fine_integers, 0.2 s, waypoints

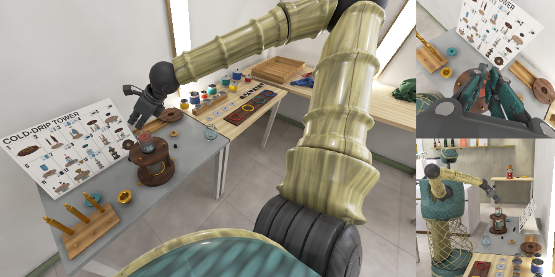R 649 -160 311, 52 38 -76, 60 -80 1, 11. Camera 113 -54 670, 56 -47 -68, -64 -77 0
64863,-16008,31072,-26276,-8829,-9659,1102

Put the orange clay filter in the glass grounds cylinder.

64877,-16058,30547,-26274,-8836,-9659,0
